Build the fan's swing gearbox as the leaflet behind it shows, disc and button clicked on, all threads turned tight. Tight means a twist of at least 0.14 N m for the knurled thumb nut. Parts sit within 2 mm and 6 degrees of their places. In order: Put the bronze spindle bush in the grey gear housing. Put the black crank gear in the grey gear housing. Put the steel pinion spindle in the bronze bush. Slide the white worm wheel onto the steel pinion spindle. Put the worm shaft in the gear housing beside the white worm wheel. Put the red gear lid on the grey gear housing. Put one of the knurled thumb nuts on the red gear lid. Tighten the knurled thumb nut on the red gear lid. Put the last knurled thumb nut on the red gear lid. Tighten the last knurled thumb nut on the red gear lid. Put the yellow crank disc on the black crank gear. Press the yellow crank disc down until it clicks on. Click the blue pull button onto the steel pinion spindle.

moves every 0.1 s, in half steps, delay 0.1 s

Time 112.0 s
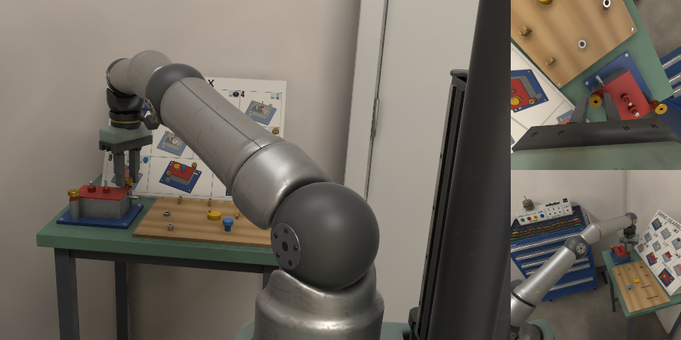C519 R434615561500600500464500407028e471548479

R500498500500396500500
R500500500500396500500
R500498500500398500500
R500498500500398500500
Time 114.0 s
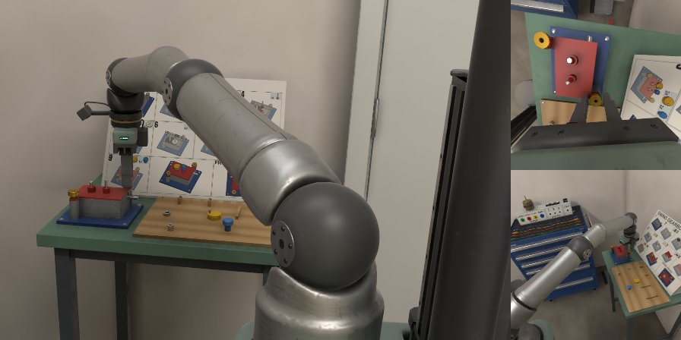C519 R434614562500600500469500595028e477547483

R500500500500398500500
R500500500500398500500
R500500500500398500500
R500500500502396501500
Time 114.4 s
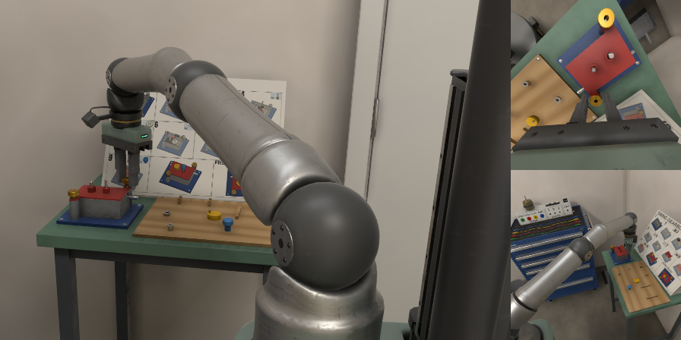C519 R434614562500600500411500546028e478547483

R500500500502404501500
R500500500500440500500
hold
hold
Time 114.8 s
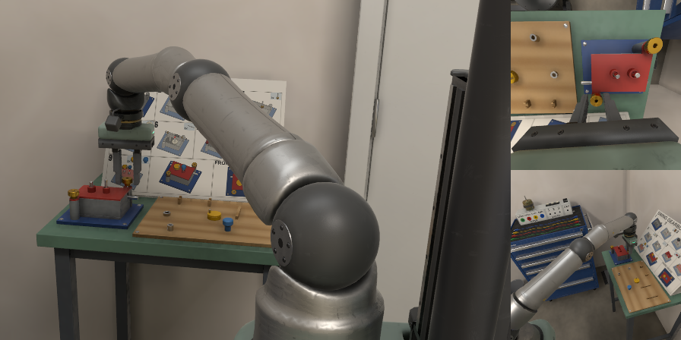C519 R434615562500600500400500501028e479547484

hold
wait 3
R501500498
hold
hold
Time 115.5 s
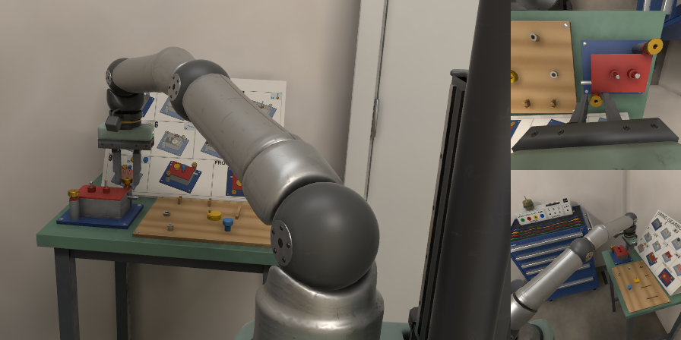C519 R434615561500600500400500501028e479546484

hold
R500500500500542500492
R500500500500586500500
R500500500500602500500
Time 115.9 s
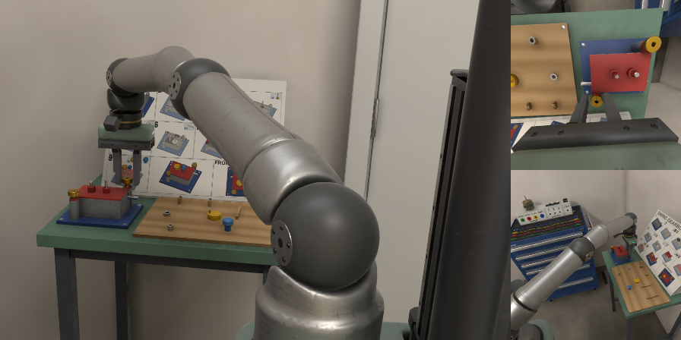C519 R433615561500600500403500523021e479546483

R502500501500602500497
R502500501498602499500
R503500499498604499496
R503500499501604498508
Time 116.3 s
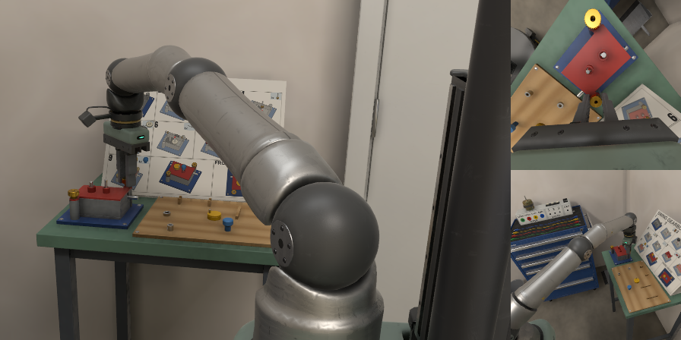C519 R433615561499600500456500590021e477546483

R503500499501602498500
R503500499498602499500
R503500499498604499500
R503500499498604499500
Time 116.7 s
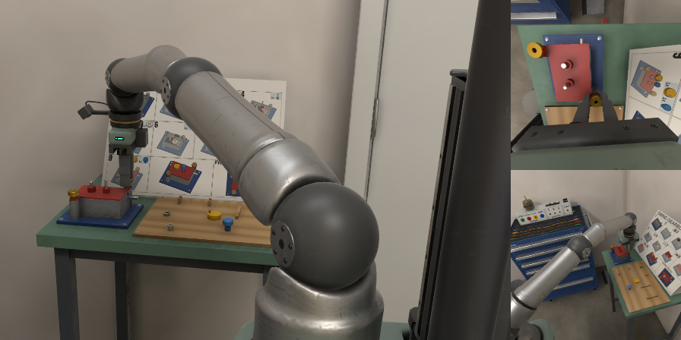C519 R433615562500600500522500598021e476547482

R504500498500602500500
R504500498500602500500
R502500497498602499500
R502500497498604499500
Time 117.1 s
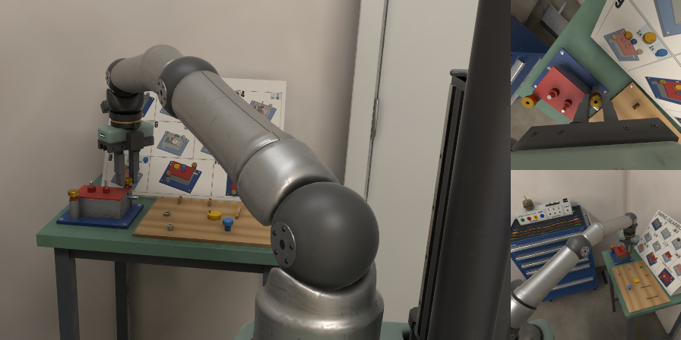C519 R433615562499600501584500553021e474546481

R502500497498604499500
R502500497498602499500
R502500497498602499500
R501498498500602500500
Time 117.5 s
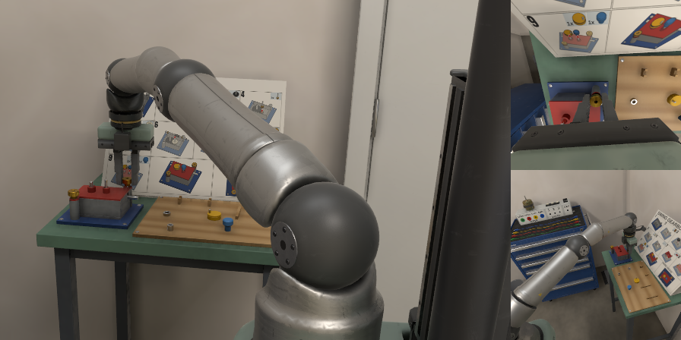C519 R433615562500600500598500478021e473547481

R501498498500602500500
R499498497500604500500
R499498497500604500500
R499498497499602502500
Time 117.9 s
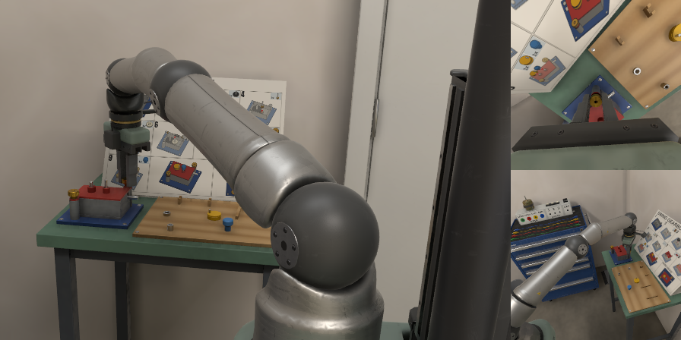C519 R434615562500600500545500411021e472547480

R499498497499602502500
R499498497500602500500
R499498497498602499500
R501498498498602499500
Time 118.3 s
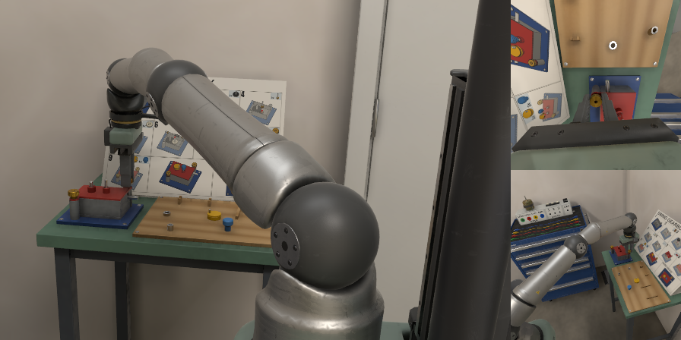C519 R434615562500600500479500402021e471547479

R500498500500588500510
R500498500500516500507
R500498500500440500500
R500502500500404500500
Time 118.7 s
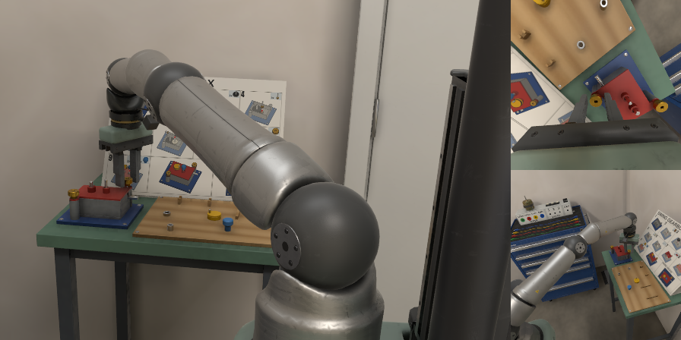C519 R434614561500600500457500410028e470548479

R501500498500396500500
R500500500500396500500
R500500500500398500500
R500502500500398500500
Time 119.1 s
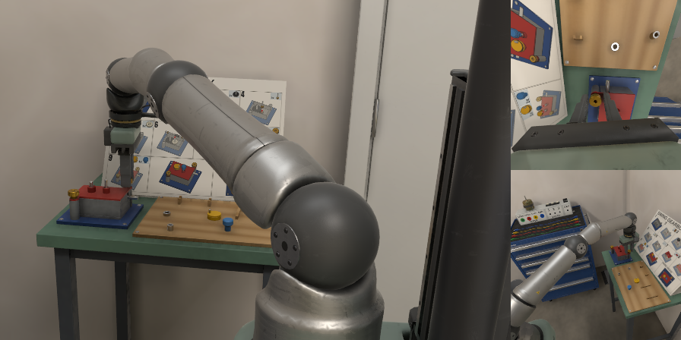C519 R433614561500600500524500403028e472547480

R500500500500396500500
R500500500500396500500
R500500500500396500500
R501500498500398500500
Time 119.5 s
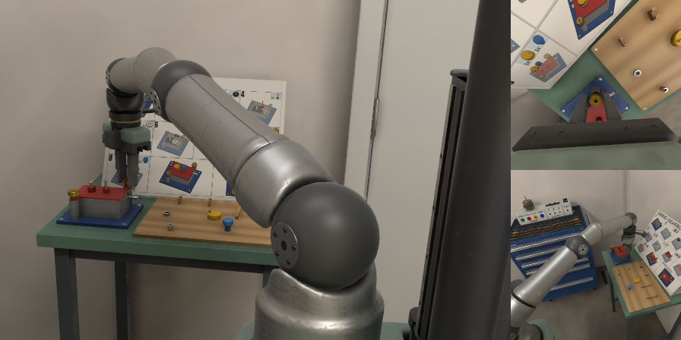C519 R434615561500600500590500457028e473547480

R500500500500398500500
R500500500500396500500
R500500500500396500500
R500500500500398500500
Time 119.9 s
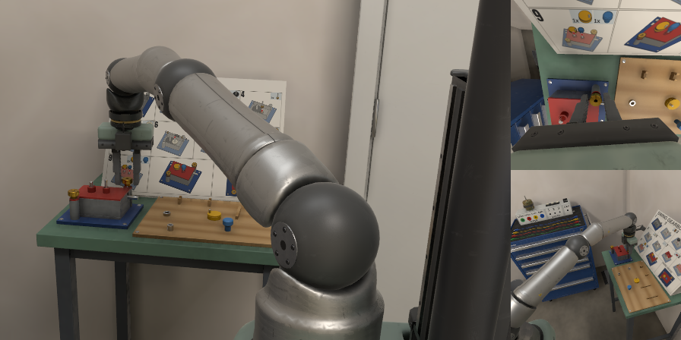C519 R434615561500600500594500533028e474546481

R500500500500398500500
R500500500500398500500
R500500500500396500500
R500500500500396500500
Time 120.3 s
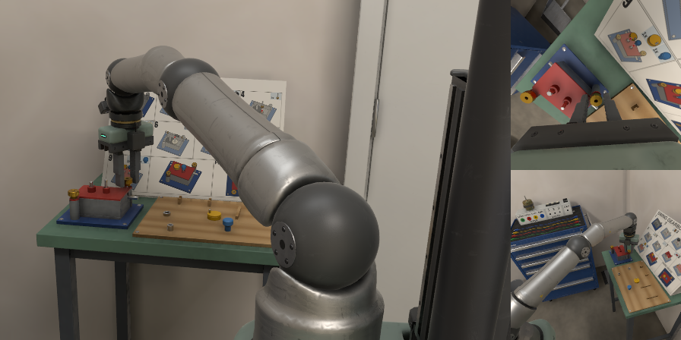C519 R434615561500600500552500585028e476546482

R500500500500398500500
R500500500500398500500
R500500500500396500500
R500500500500396500500
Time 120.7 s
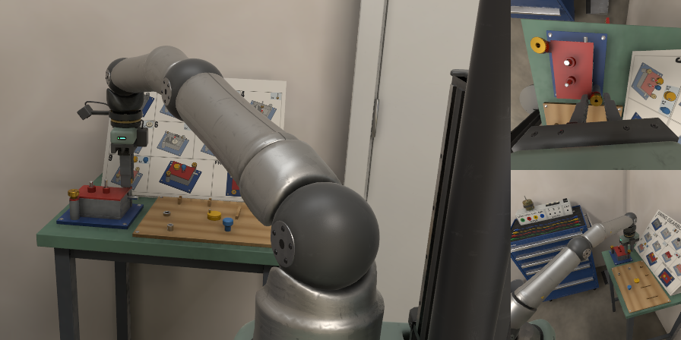C519 R434615561500600500467500594028e477547483

R500500500500398500500
R500500500500398500500
R500500500500396500500
R500500500500396500500
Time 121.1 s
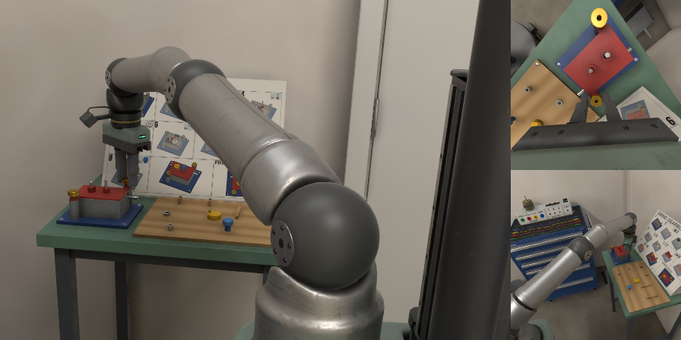C519 R434614561500600500415500552028e478547483

R500502500500404500500
R500500500500442500500
R500500500500480500500
R500500500
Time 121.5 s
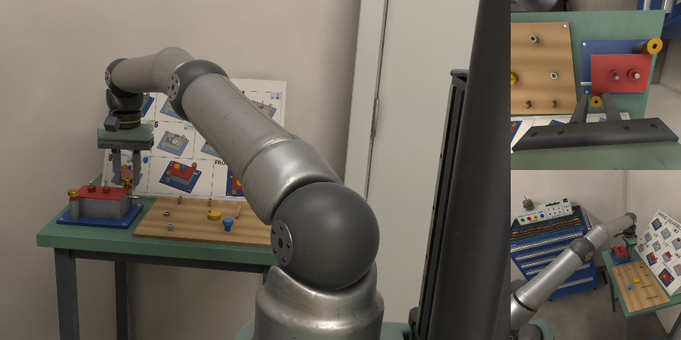C519 R434614561500600500400500499028e479547484

hold
R500500500500508500492
R500500500500544500500
R500500500500582500500
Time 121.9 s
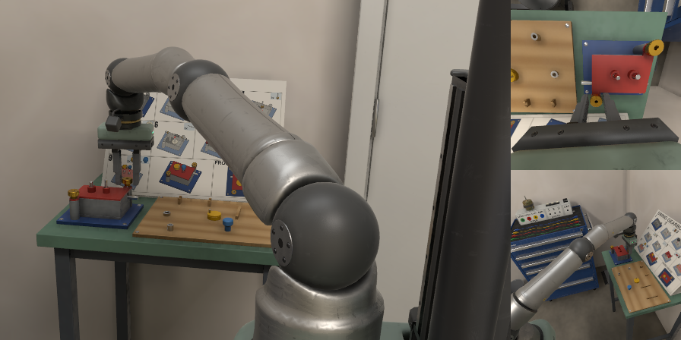C519 R433615561500600500400500506021e478547483

R502500501502600501500
R502500501502604501500
R502500501500604500500
R503500499498604499500
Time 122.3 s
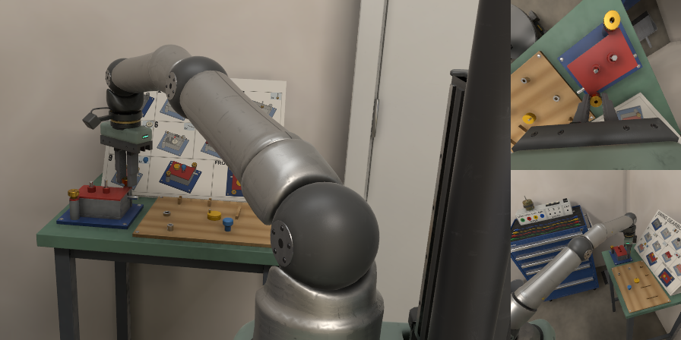C519 R433615561500600500438499579021e477546483

R503500499498602499500
R503500499501602498500
R503500499501604498500
R503500499498604499500
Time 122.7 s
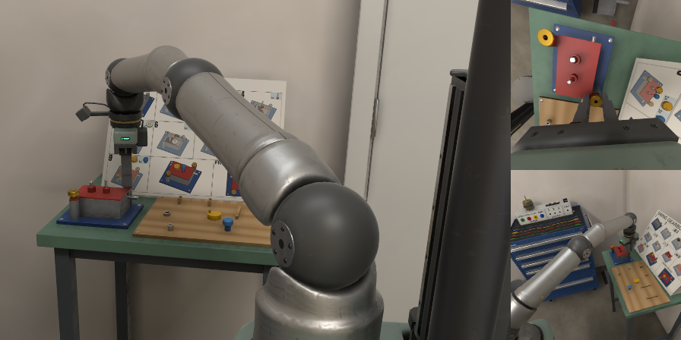C519 R433615562500600501502499600021e476546482

R503500499498604499500
R503500499500604500500
R501500498500604500500
R501500498500602500500
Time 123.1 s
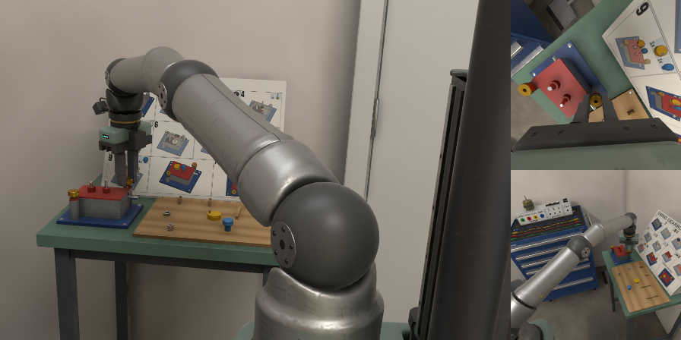C519 R433615562500600500579500562021e475547481

R501500498498602499500
R501500498498604499500
R501500498500604500500
R501500498500602500500
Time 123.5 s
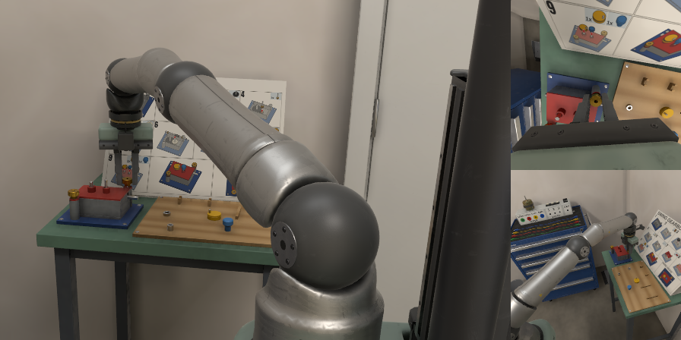C519 R433615562500600500600500498021e473547481

R501500498498602499500
R501500498498604499500
R501500498500604500500
R501500498500602500500
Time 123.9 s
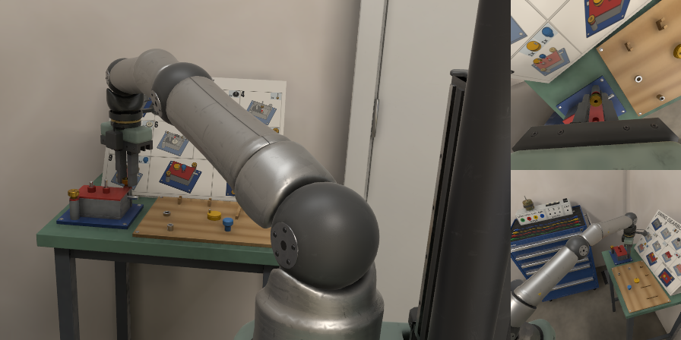C519 R433615562500600500562500421021e472547480

R501498498500604500500
R501498498500604500500
R501498498498604499500
R501498498498604499500
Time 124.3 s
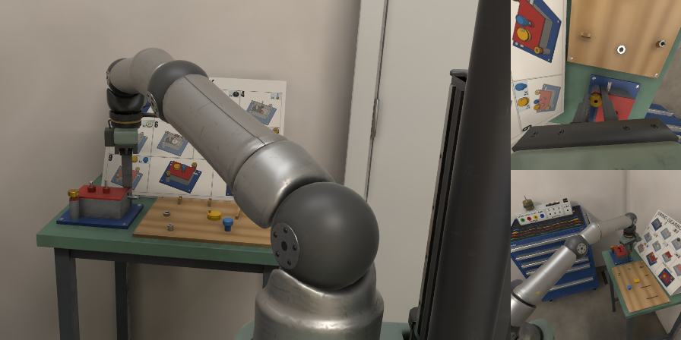C519 R434615562499600500488500401021e471548480

R501498498500602500500
R501498498500588500506
R501498498500516500500
R500500500501438498500
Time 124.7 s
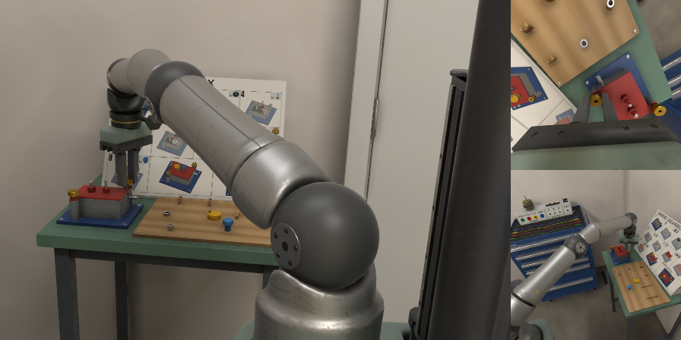C519 R434615561499600500438499422027e470547479

R500500500501404498500
R500502500500398500500
R500498500500396500500
R500500500500396500500
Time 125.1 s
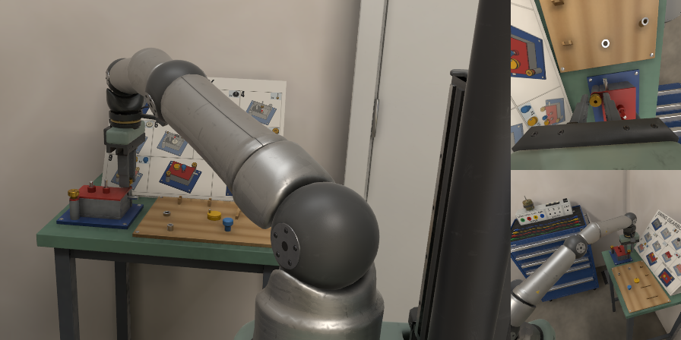C519 R434615561500600500503500400027e471547479

R500500500500396500500
R500500500500398500500
R500500500498398499500
R500500500500396500500
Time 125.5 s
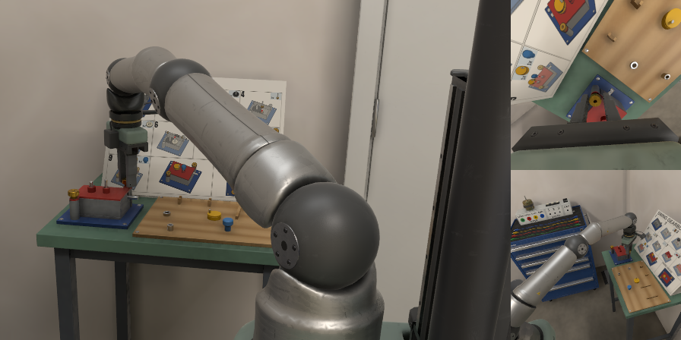C519 R434614561500600500579500439027e473547480

R500502500500396500500
R498498499500398500500
R500500500500398500500
R503500499500398500500
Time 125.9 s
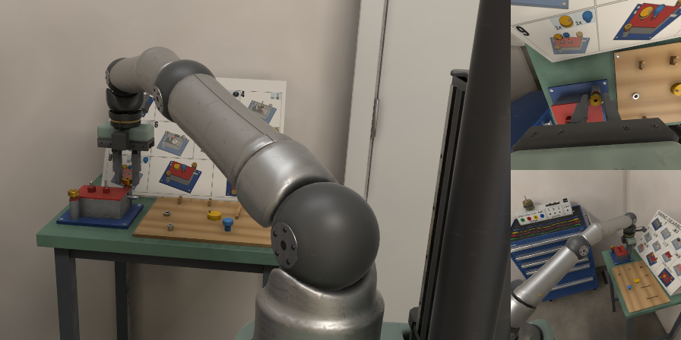C519 R433615561500600500600500503027e474546481

R500500500500396500500
R499500502500396500500
R500500500500396500500
R500500500500398500500
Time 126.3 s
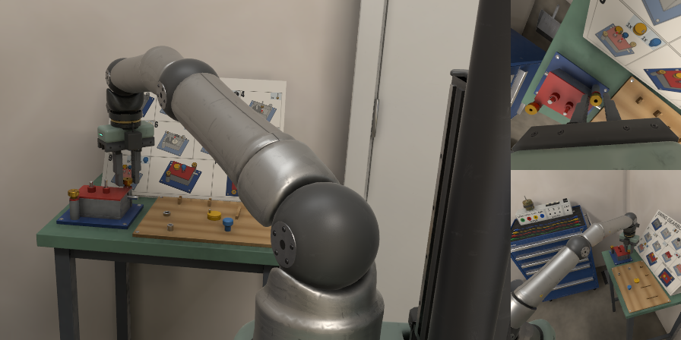C519 R434615561500600500561500579027e475546482

R500500500500398500500
R500500500500398500500
R500500500500396500500
R500500500500396500500
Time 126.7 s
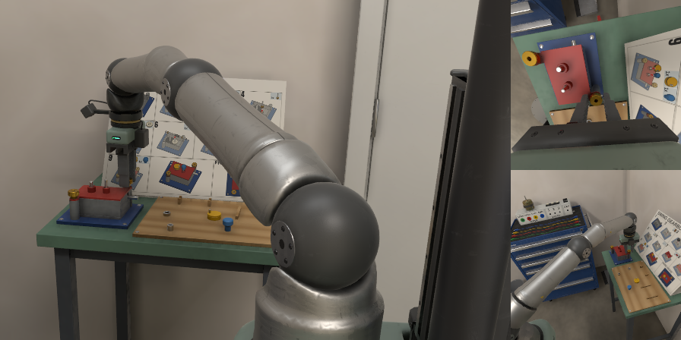C519 R434614561500600500487500599027e477547482

R500500500500398500500
R500500500502398501500
R500500500502396501500
R500500500500396500500
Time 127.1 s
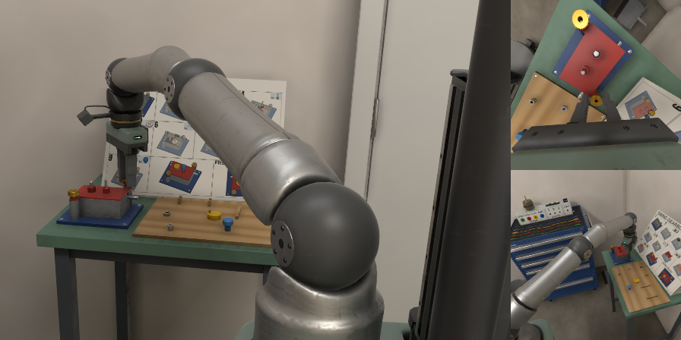C519 R434615561500600500427499569027e478545483

R500500500500398500500
R500500500500406500500
R500498500500440500500
hold
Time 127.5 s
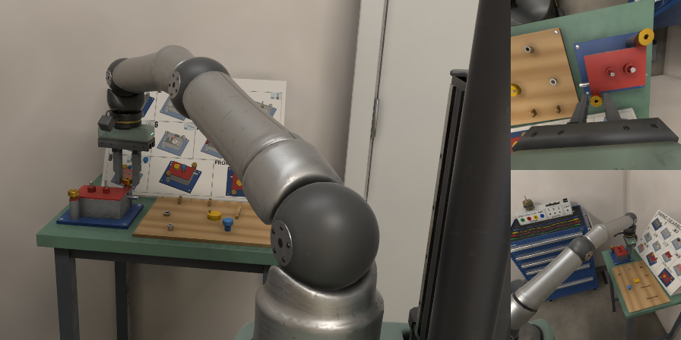C519 R434614561500600500400500504027e479546484

hold
R500500500500500500500
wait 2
R500500500500544500493
R500500500500588500500
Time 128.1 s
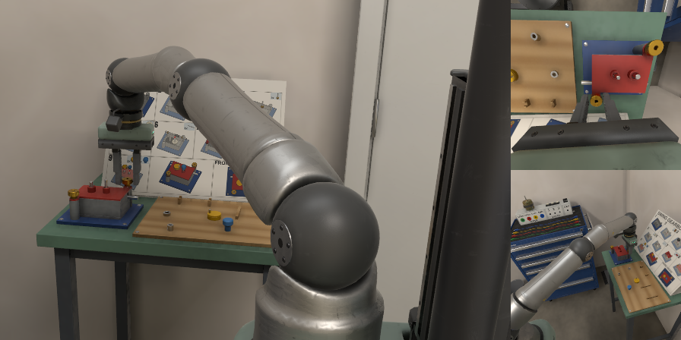C519 R434615561500600500401500513025e479547484

R500500500500602500500
R500500500500602500497
R501500498500602500500
R503500499500604500500
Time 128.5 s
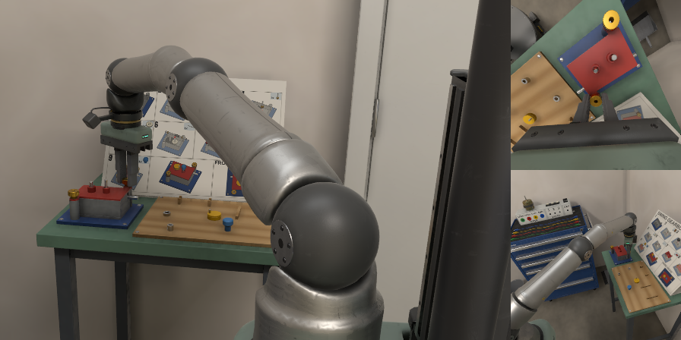C519 R433615561499600500438499579021e478546483

R503500499498604499496
R503500499498604499508
R501500498498602499500
R501500498498602499500
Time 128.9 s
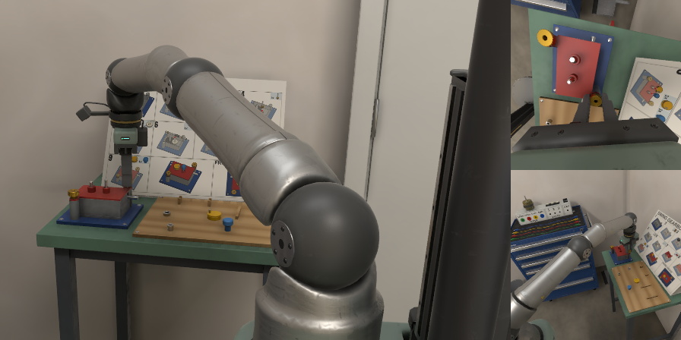C519 R433615562500600500512500599021e476546482

R501500498498602499500
R501502498500604500500
R501502498500604500500
R501502498498602499500
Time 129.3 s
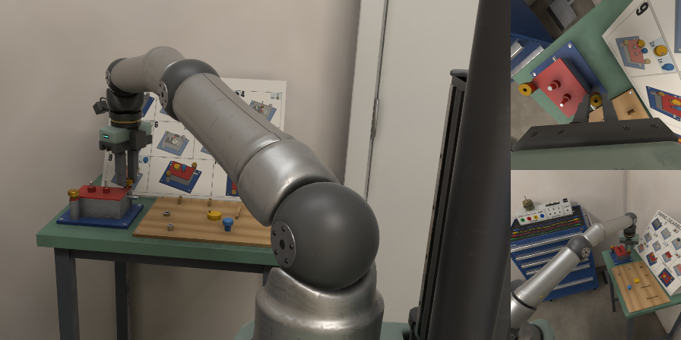C519 R433615562499600501572500569021e475546481

R501502498498602499500
R501502498498604499500
R501502498500604500500
R501502498500602500500
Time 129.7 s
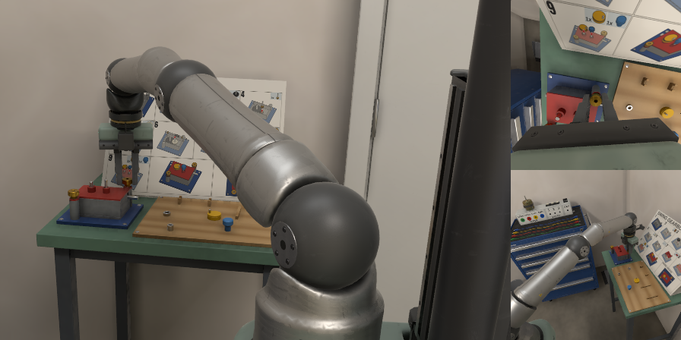C519 R433615562500600500600500498021e473547481

R501502498498602499500
R501502498498602499500
R501502498500604500500
R501502498500604500500
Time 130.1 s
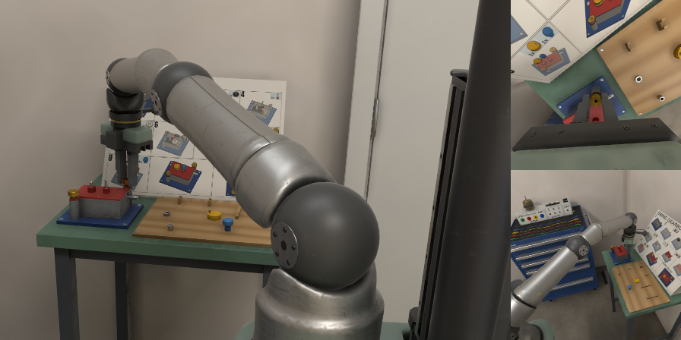C519 R433615562500600500570500428021e472547480

R501502498500602500500
R501502498500602500500
R501502498498604499500
R501502498498604499500
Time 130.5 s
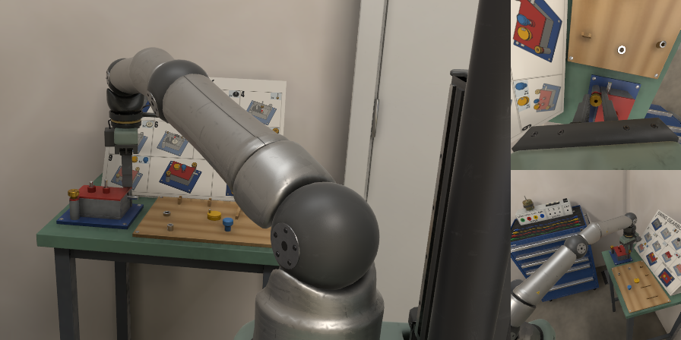C519 R433615562500600500489500401021e471547479

R501502498500602500500
R501502498500588500510
R501502498500516500507
R500500500500440500500
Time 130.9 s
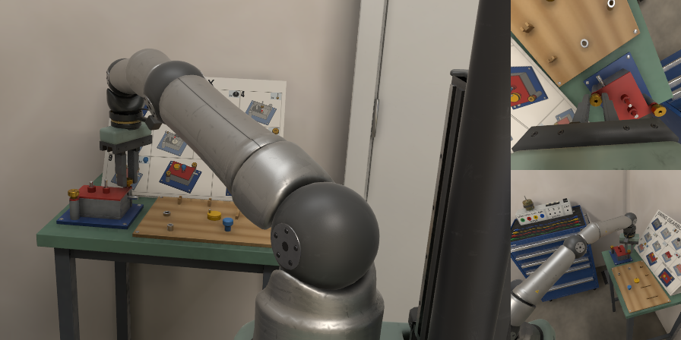C519 R434615561500600500438500422031e470547479

R500498500500404500500
R500500500500396500500
R500500500500396500500
R500500500500396500500
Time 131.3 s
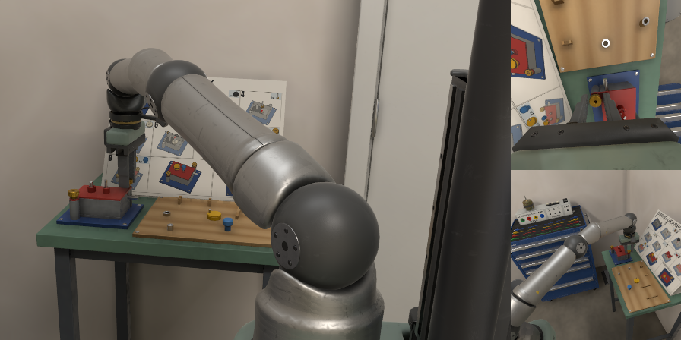C519 R434615561500600500514500401028e471547480

R500500500500398500500
R500500500500398500500
R500500500500398500500
R500500500500396500500
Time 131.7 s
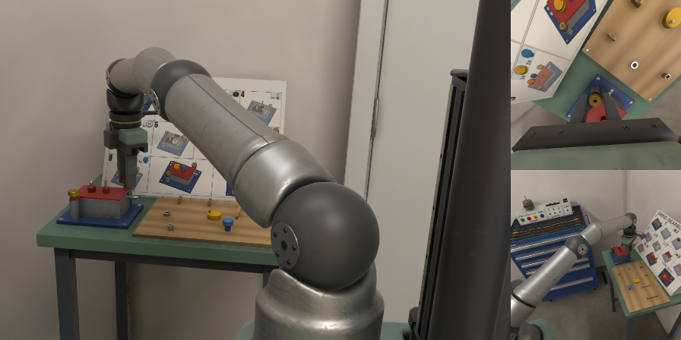C519 R434615561500600500579500439028e473547480

R500500500500396500500
R500500500500398500500
R500500500500398500500
R500500500500396500500
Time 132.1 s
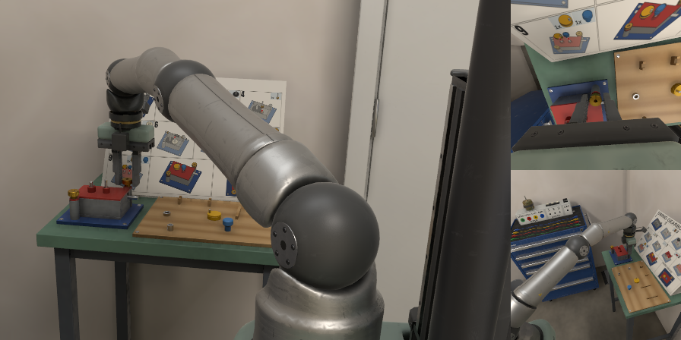C519 R433615561500600500600500504028e474547481

R500500500500396500500
R500500500500398500500
R500500500500398500500
R500500500500398500500
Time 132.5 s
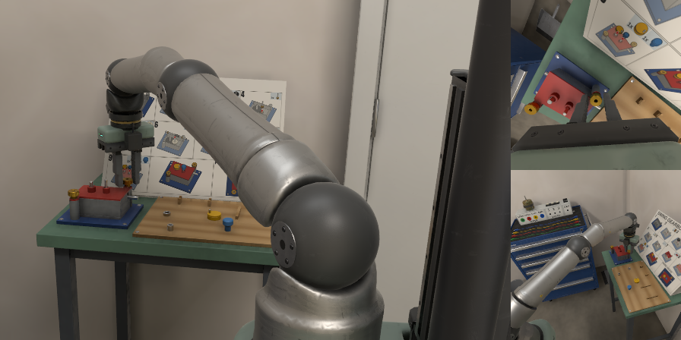C519 R433615561500600500561500579028e475547482

R500500500500396500500
R500500500500396500500
R500500500500398500500
R500502500500398500500
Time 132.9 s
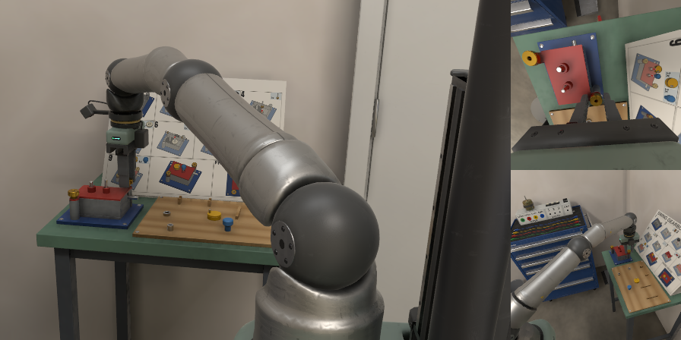C519 R434615561500600500487500599028e476547482

R500500500500396500500
R500500500500396500500
R500500500502398501500
R500500500502398501500
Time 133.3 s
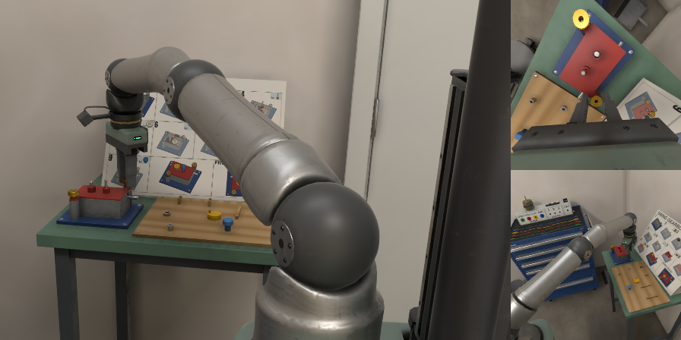C519 R434615561500600500421500561028e478546483

R500498500500396500500
R500500500500404500500
R500500500500442500500
R500500500500480500500
